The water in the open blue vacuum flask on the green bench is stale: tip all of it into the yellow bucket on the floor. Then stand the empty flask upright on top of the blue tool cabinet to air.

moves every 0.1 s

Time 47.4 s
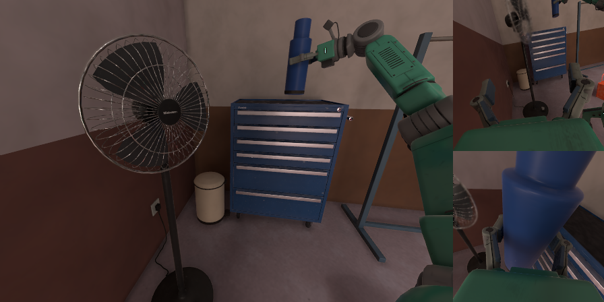C520 R567477437426521564566501575071e610518337 L393589244538478590592497460116e368547130 E462520

B541488520
B535489517
B530491515
B524493512
B519494509
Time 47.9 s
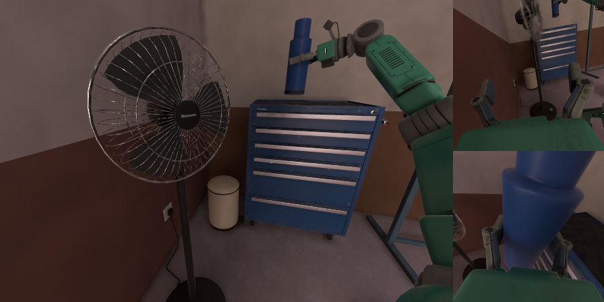C520 R567477437426521564566501575071e610518337 L393590244538478590592496460116e368547130 E462520

B512496506
B507498504
B503497501
B504490498
B507479495
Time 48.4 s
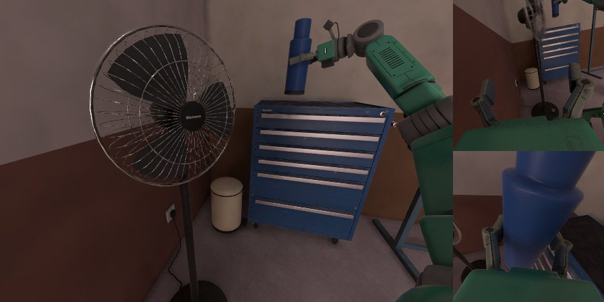C520 R567476437426521564566500575071e611519338 L394590245538478590592496460116e369547132 E462520

B512467492
B516457489
B520449487
B522443486
B524439485
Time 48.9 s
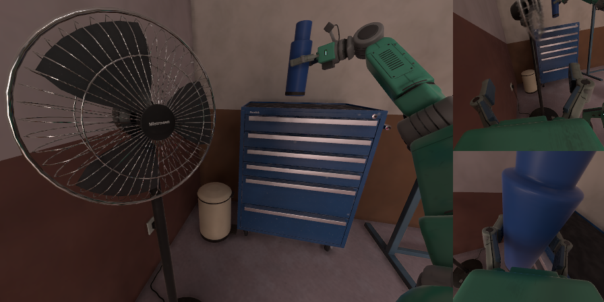C520 R568477438426521564566501575071e612519338 L395590245538478590592496460116e369547132 E462520

B524437484
B524437484
B524439485
B522442486
B520448487
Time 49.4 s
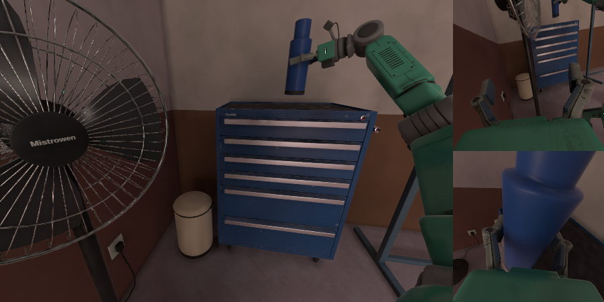C520 R568477437426522564566501575071e610518337 L394589244538478590592496460116e368547130 E462520

B517456488
B514465491
B509476494
B505487497
hold
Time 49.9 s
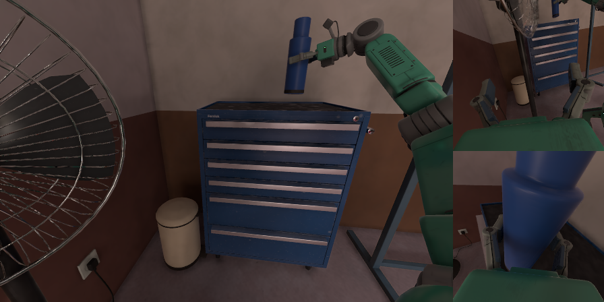C521 R567477437426521564566501576071e609518336 L392589244538478590592497460116e366547129 E462520

hold
hold
hold
hold
R507499503500502500500 L501498499 B500500500
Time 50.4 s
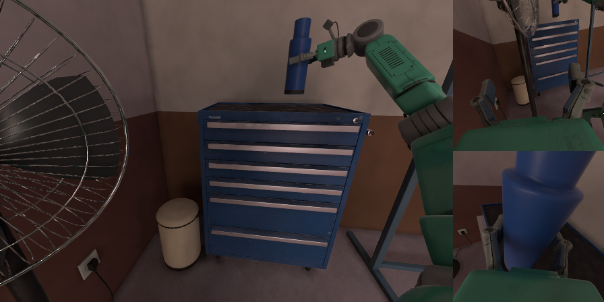C520 R567476437426521564566500575071e611518337 L393590244538478590592496460116e368547131 E462520

R513498505500504500500
R521497509500506500500
R528497514500509500500
R537500520501512500500
R542504523501514500500
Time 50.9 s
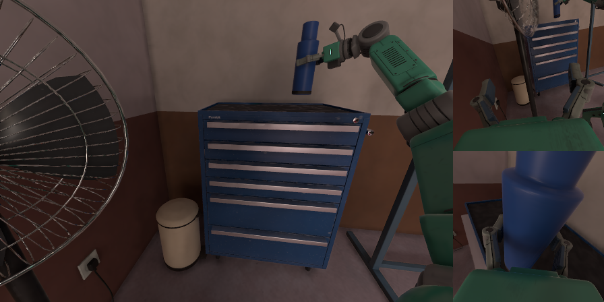C520 R579477444435521573575500566071e609516337 L393590244538478590592496460116e368547131 E462520

R543512522500514500500
R538519520500513500500
R528526515500510500500
R518528508500506500500
R508522502
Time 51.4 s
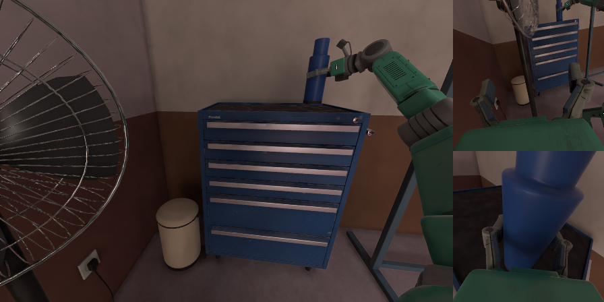C520 R596489454450522584586500551071e612521337 L393590244538478590592496460116e368547131 E462520

R502514499501501500500
R499505498
R499500497500500500500
hold
hold
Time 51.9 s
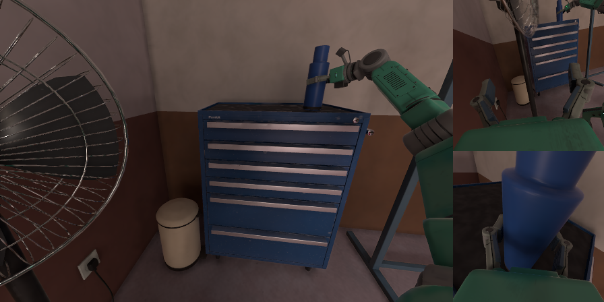C520 R597494454451521585587500550071e615525336 L393590244538478590592496460116e368547131 E462520

hold
hold
R500496498
R501496498
hold
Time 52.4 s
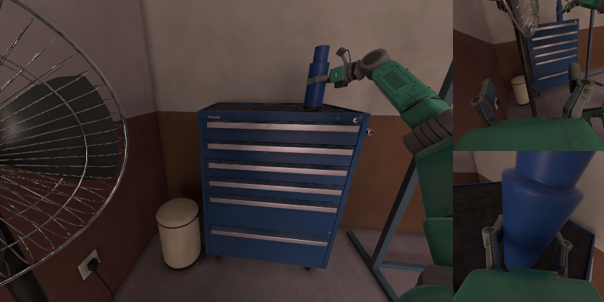C520 R597494454451521585587500550071e615525336 L393590244538478590592496460116e368547131 E462520

hold
hold
R499498498
R499500498
R500503498
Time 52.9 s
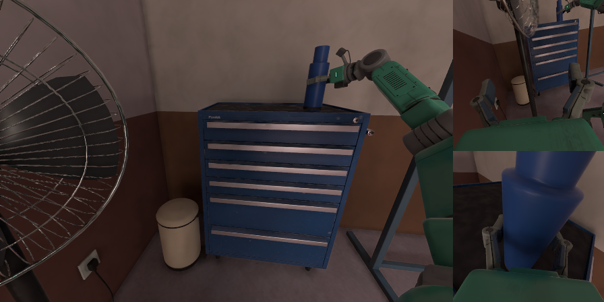C520 R597494454451521585587500550071e615525336 L393590244538478590592496460116e368547131 E462520

R500503498
R500503498
R500504498
R500497499
hold
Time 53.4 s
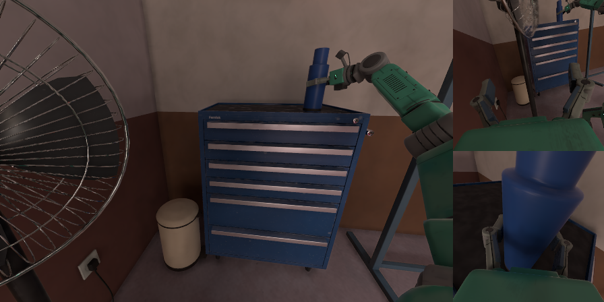C520 R597495454451521585587500550071e616526336 L393590244538478590592496460116e368547131 E462520

hold
hold
hold
hold
R500498498500500500540
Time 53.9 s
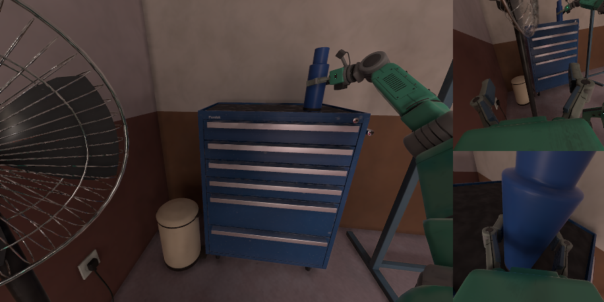C520 R597495455451521585587500550071e616526336 L393590244538478590592496460116e368547131 E462520

R500498498500500500540
R500498498500500500540
R500498498500500500538
hold
hold
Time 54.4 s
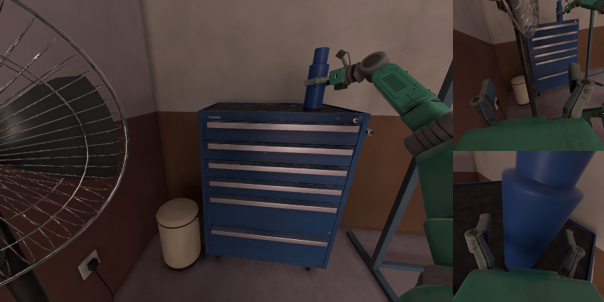C520 R597495454451521585587500550112e616526336 L393590244538478590592496460116e368547131 E462520

hold
hold
R500497497
R503496493
R506495488
